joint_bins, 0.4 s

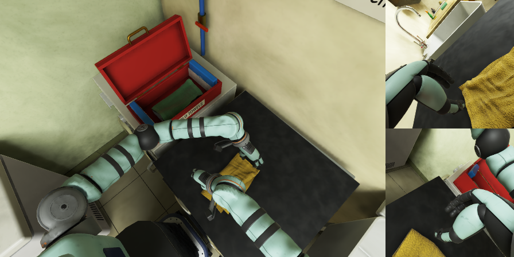R joints 98 35 -87 102 113 -46 0, 397 88 965, 0 0 -100, -7 100 0, 37, tips 13 15 105, 18 64 105, 3 64 106. L joints 70 31 -47 67 112 -74 -21, 592 30 937, 3 -11 -99, -21 97 -11, 36, tips 13 -15 104, 17 -64 105, 3 -64 105. Torso joints 251. Base. Camera 322 -23 1693, 24 37 -90, 75 -66 -7

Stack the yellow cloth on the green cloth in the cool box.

128 128 128 128 128 128 128 116 128 128 128 128 128 128 128 128 128 135 149 128 135 150 95 133 115 128 128 128 128 128 128 128 128 128 128 128 128 128
